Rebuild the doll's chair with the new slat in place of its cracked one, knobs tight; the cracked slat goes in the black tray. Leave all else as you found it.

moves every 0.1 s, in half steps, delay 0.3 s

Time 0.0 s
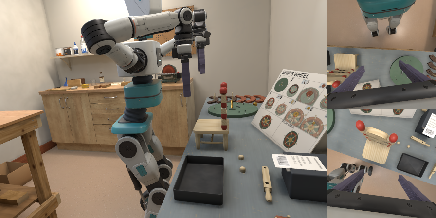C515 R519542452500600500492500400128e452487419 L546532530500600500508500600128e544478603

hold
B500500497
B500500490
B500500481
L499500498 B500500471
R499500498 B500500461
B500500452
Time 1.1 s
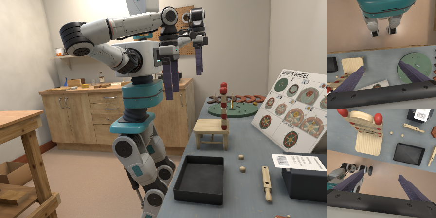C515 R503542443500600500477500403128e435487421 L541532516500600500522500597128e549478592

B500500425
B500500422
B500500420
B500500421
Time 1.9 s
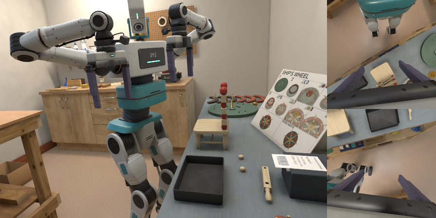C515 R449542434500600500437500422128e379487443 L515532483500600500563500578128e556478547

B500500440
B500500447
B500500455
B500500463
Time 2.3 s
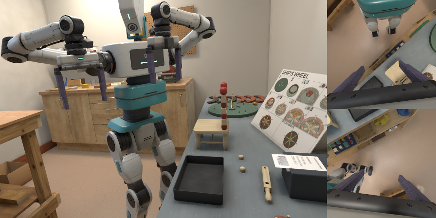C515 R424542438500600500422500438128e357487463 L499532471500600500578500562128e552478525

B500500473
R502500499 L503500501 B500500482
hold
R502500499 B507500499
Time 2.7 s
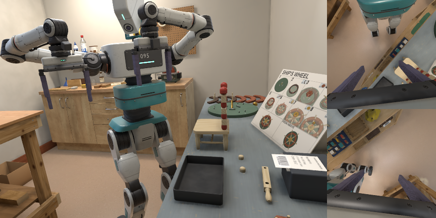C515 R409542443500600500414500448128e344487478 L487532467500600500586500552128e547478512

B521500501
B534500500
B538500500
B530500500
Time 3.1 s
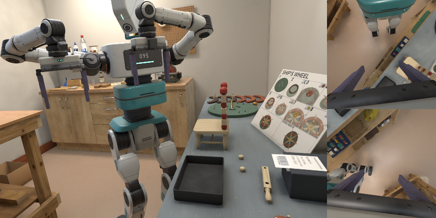C515 R407542444500600500413500450128e343487480 L486531466500600500587500550128e546478508

hold
hold
hold
L529488499500492500487 B501500500
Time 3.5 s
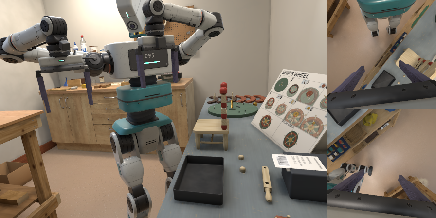C515 R415542429500600500413500450128e350487468 L494532451500600500587500550128e554478496

L564478490500482500465
L591470490500470500500
L605466495500458500460e551482544
L611466494500450500467e549478549
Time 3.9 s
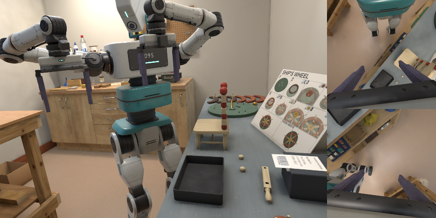C515 R414542430500600500413500450128e350487467 L498530452500600500584500553128e555478496

L615474489500446500463
L615484489500446500500e536482545
L616492491499448498492e531482545
L613508493499452498500e531498536
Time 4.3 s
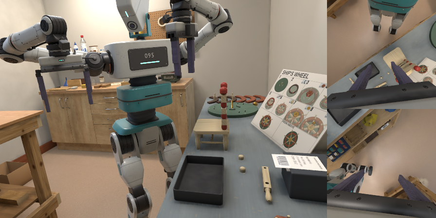C515 R415542430500600500413500450128e350487467 L521523450499600500563501578062e566475505

L602530494502460499500
L575554494502474499500
L547564495499486498500
L521552498
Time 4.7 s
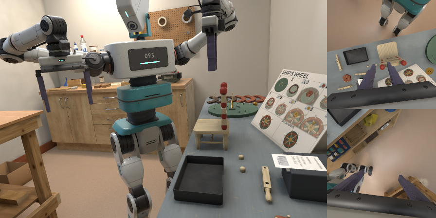C515 R415542430500600500413500450128e350487467 L546523447499600500529500596043e574473514

L506532499
L499516498
hold
L498500501
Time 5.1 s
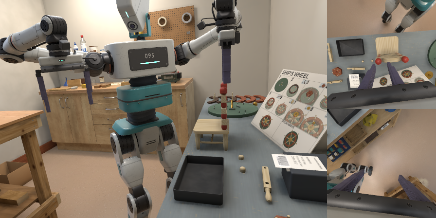C515 R415542430500600500413500450128e350487467 L555535447500600500519500598043e580479516

hold
hold
hold
L489506492
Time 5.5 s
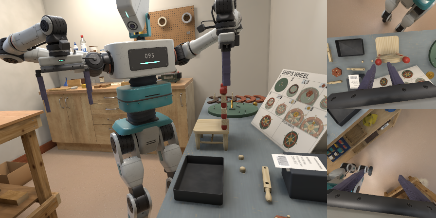C515 R415542430500600500413500450128e350487467 L555536446500600500520500598043e580480516

L479514484
L483524488
L494528496
L500518500
L500506500
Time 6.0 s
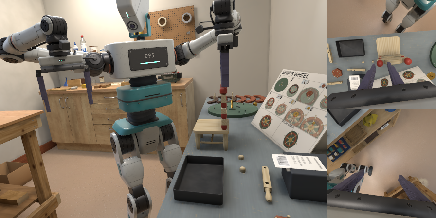C515 R415542430500600500413500450128e350487467 L553537445500600500520500598043e579480514

hold
L500500500500500500460
L500500500500500500460
L500500500500500500460
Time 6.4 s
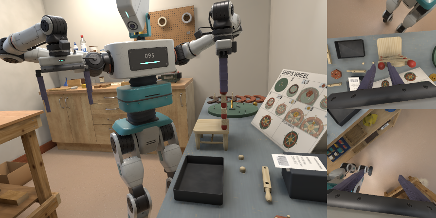C515 R415542430500600500413500450128e350487467 L552541444500600500520500598043e579482514

hold
hold
L500500500500500500474
hold
hold
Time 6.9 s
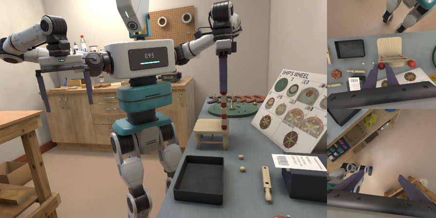C515 R415542430500600500413500450128e350487467 L552541444500600500520500598026e579482514

hold
hold
L501506502
L502512504
L502514504
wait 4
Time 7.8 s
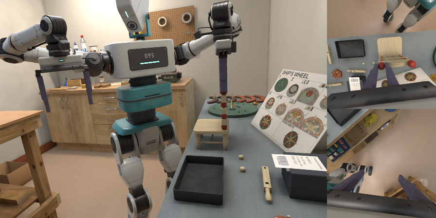C515 R414542430500600500413500450128e350487467 L552541444500600499519501598026e580482514

L502514504503476501500
L499514503503452501500
L500512504503440501500
L500510504502436499500e497490504
L502510504502430499500e496488502
L502510504503426501500e496490502
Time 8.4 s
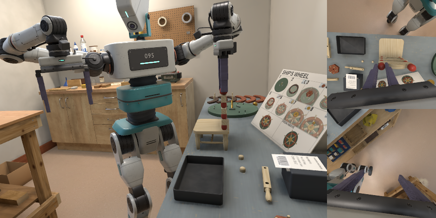C515 R415542430500600500413500450128e350487467 L552542444500600499503501600026e580482514

L500510504501420502500
L500510504503418501500
L501506502503416501500
L501502502503418501500
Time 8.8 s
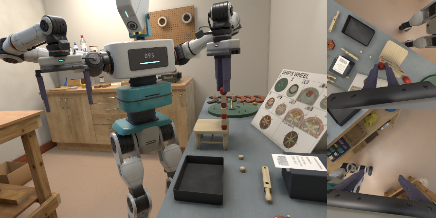C515 R415542430500600500413500450128e350487467 L552542444500600499454501589026e579479515

L501500502503428501500
L501500502501442502500
L501500502500466500500
hold
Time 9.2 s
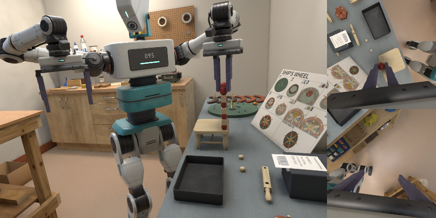C515 R415542430500600500413500450128e350487467 L552542444500600499411500545026e578477515

hold
hold
L498500501500452500500e495486503
L498500501501402502500
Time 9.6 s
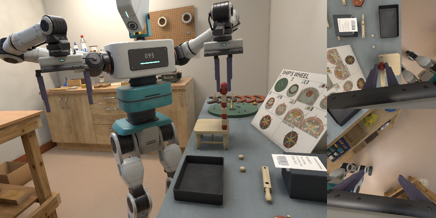C515 R415542430500600500413500450128e350487467 L552542444500600500402500519026e577476515

L498500501500384500500
L499500503500382500500
L501500502500382500500e487476504
L500500500500382500500
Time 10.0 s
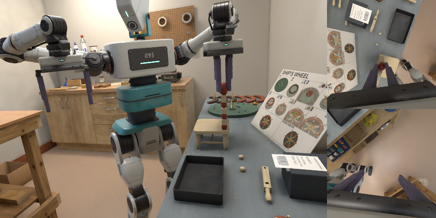C515 R415542430500600500413500450128e350487467 L552542444500600500404500472026e576474515

L500500500500382500500
L500500500500382500500
L500500500500382500500
L500500500500382500500e479474504
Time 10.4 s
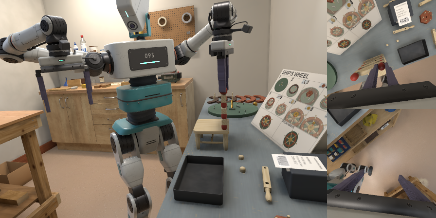C515 R415542430500600500413500450128e350487467 L552542444500600500462500408026e574469516

L500500500500382500500
L500500500500392500511
L500500500500432500500
hold
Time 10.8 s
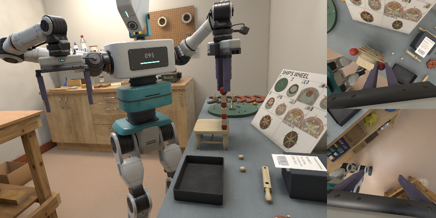C515 R415542430500600500413500450128e350487467 L552542444500600500548500412026e570464517

hold
L500500500500500500500
hold
hold
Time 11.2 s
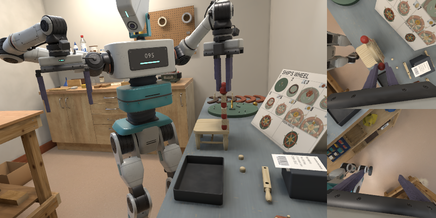C515 R415542430500600500413500450128e350487467 L552542445500600500579500439026e567461517

hold
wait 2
L500500500500548500500
L500500500500596500500
L502502499500614500500
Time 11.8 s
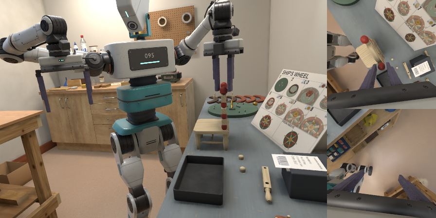C515 R415542430500600500413500450128e350487467 L552542445500600500579500439037e567461517

L502500499500614500500e515520499
L500500500500614500500
L500500500500614500500
L500500500500614500500
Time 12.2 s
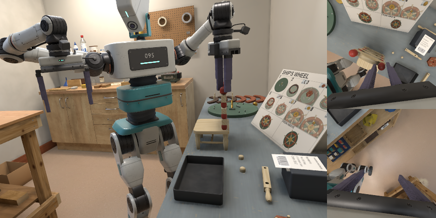C515 R415542430500600500413500450128e350487467 L552542444500600500523500403037e571465517

L500500500498614501500
L500500500500614500500e511516499
L500500500500614500500
L499500498500614500500
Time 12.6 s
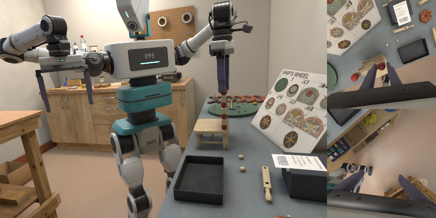C515 R415542430500600500413500450128e350487467 L552541444500600500441500419037e574470516

L500500500500614500500
L500500500500614500500
L500500500500614500500e506512499
L500500500500614500500
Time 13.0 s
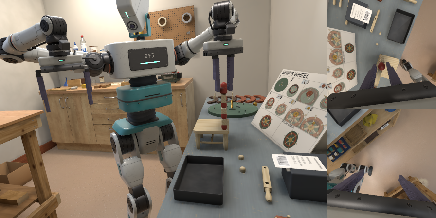C515 R415542430500600500413500450128e350487467 L552541444500600500400500493037e576474516

L500500500500616500500
L500502500500614500500
L500500500500614500500
L500500500500614500500e503510496
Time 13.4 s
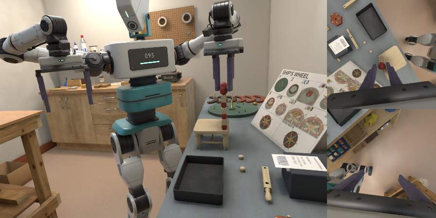C515 R415542430500600500413500450128e350487467 L552541444500600500430500572037e578478515

L500500500500614500500
L500500500500614500500
L500500500500614500500
L500500500500614500500
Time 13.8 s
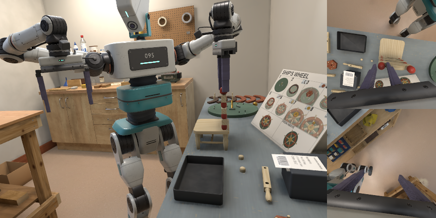C515 R415542430500600500413500450128e350487467 L552541444500600500509500600037e579481514

L500500500499614498500e501508497
L500500500499614498500
L500500500502608499464
L500500500502566499500
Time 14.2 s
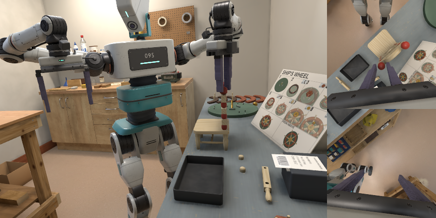C515 R415542430500600500413500450128e350487467 L552541444499600500582501557037e580485513

L500500500500522500500
hold
hold
L500500500500500500500
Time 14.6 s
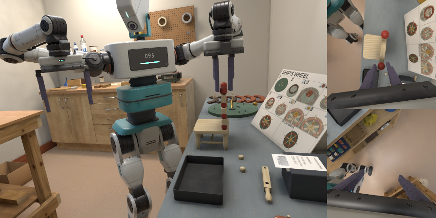C515 R415542430500600500413500450128e350487467 L552541444500600500600500499037e580487513

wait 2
L500500500500452500500
L500500500500404500500e497486504
L500500500500388500500
L500500500500388500500
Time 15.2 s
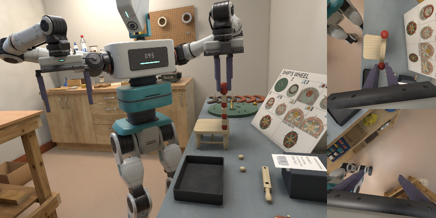C515 R415542430500600500413500450128e350487467 L552541444500600500600500499026e581487513

L500500500500388500500
L500500500500386500500
L500500500500386500500e496482504
L500500500500386500500
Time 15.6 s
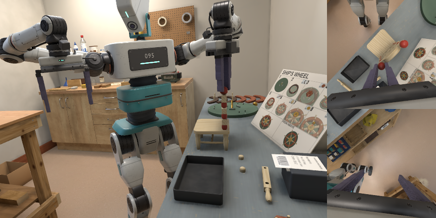C515 R415542430500600500413500450128e350487467 L552541444500600500572500569026e580484513

L500500500500386500500
L500500500500388500500
L500500500500388500500e494482505
L500500500500386500500
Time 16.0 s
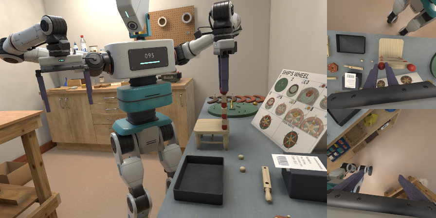C515 R415542430500600500413500450128e350487467 L552541444500600500494500600026e579481514

L500500500500386500500
L500500500500386500500
L500500500500386500500e491478504
L500500500500386500500
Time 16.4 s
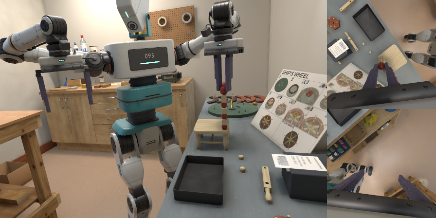C515 R415542430500600500413500450128e350487467 L552541444500600500421500561026e578478515

L500500500500388500500
L500500500500388500500
L500500500500386500500
L500500500500386500500e487476504
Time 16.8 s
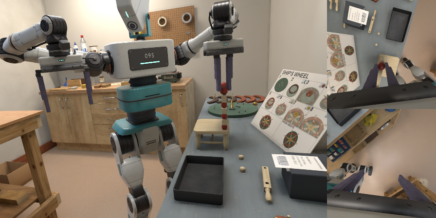C515 R415542430500600500413500450128e350487467 L552541444500600500402500479026e576473516

L500500500500386500500
L500500500500386500500
L500500500500386500500
L500500500500388500500
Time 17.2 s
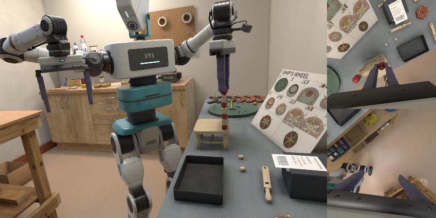C515 R415542430500600500413500450128e350487467 L552541444500600500452500412026e574469516

L500500500500388500500
L500500500500394500510e477474503
L500500500500434500500
hold
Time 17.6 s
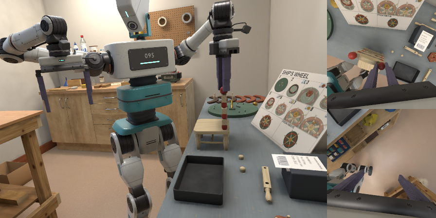C515 R415542430500600500413500450128e350487467 L552541444500600500535500406026e571465517

L500500500500496500500
hold
hold
hold
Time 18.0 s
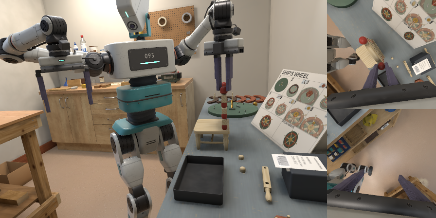C515 R415542430500600500413500450128e350487467 L552541444500600500576500435026e568461517

hold
L500500500500548500500
L500500500500596500500
L502502499500612500500
L502500499500614500500
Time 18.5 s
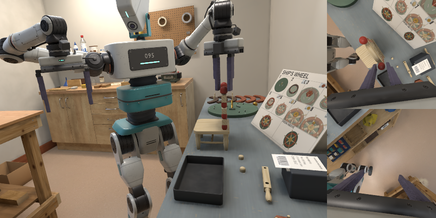C515 R415542430500600500413500450128e350487467 L552541444500600500576500436036e568461517

L500500500499614498500
L500500500499612498500
L500500500500614500500e513518498
L500500500500614500500
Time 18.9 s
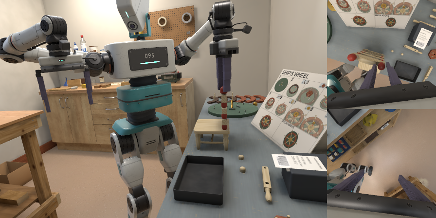C515 R415542430500600500413500450128e350487467 L552541444500600500519500402036e572467516

L500502500500612500500
L501502502500612500500
L500500500500614500500e508516498
L500500500500614500500
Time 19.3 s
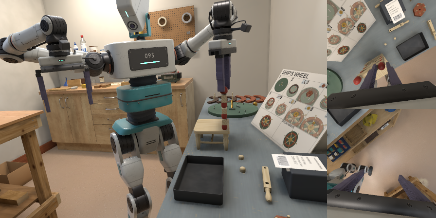C515 R415542430500600500413500450128e350487467 L552541444500600500430500429036e575471516

L500500500500614500500
L500500500500612500500
L500500500500612500500
L500500500500614500500e503510496
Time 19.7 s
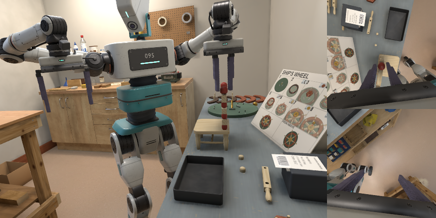C515 R415542430500600500413500450128e350487467 L552541444500600500400500507036e577475515

L500502500500614500500
L500500500500614500500
L500500500500614500500
L500500500500612500500
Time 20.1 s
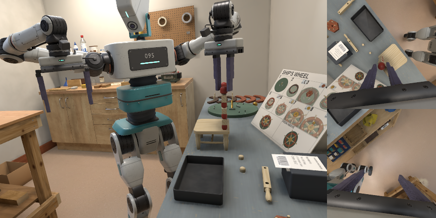C515 R415542430500600500413500450128e350487467 L552541444500600500440500580036e579479515

L500502500500612500500e503510496
L500500500499614498500
L500500500499614498500
L500502500502612499500
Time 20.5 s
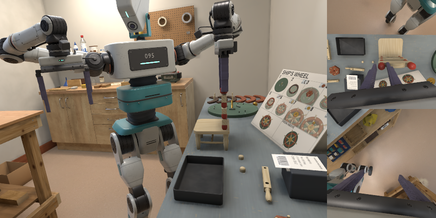C515 R415542430500600500413500450128e350487467 L552541444499600500522500598036e580483514

L500500500502612499500
L500500500500606500464
L500500500500566500500e500500500
L500500500500524500500
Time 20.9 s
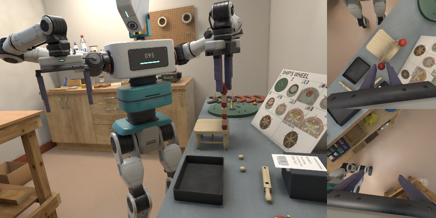C515 R415542430500600500413500450128e350487467 L552541444500600500588500547036e580485513

hold
hold
hold
L500500500500450500500
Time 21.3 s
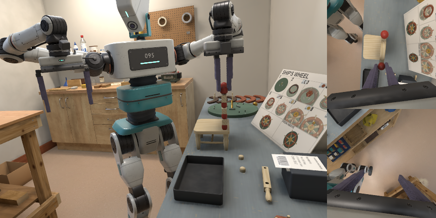C515 R415542430500600500413500450128e350487467 L552541444500600500600500498026e580486513

L500500500500404500500
L500500500500388500500
L500500500500386500500
L500500500500386500500e496482504
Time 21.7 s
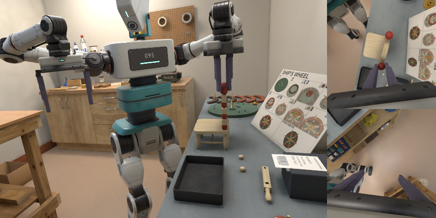C515 R415542430500600500413500450128e350487467 L552541444500600500597500523026e580486513

L500500500500386500500
L500500500500386500500
L500500500500386500500
L500500500500386500500
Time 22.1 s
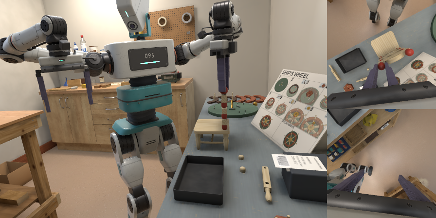C515 R415542430500600500413500450128e350487467 L552541444500600500555500583026e580483514

L500500500500388500500e496482504
L500500500500388500500
L500500500500386500500
L500500500500386500500
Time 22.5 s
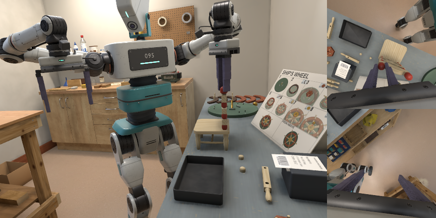C515 R415542430500600500413500450128e350487467 L552541444500600500473500596026e579481514

L500500500500386500500e491480504
L500500500500386500500
L500500500500386500500
L500500500500386500500
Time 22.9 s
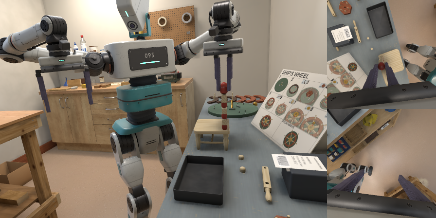C515 R415542430500600500413500450128e350487467 L552541444500600500405500532026e578477515

L500500500500386500500
L500500500500386500500e487476504
L500500500500386500500
L500500500500386500500
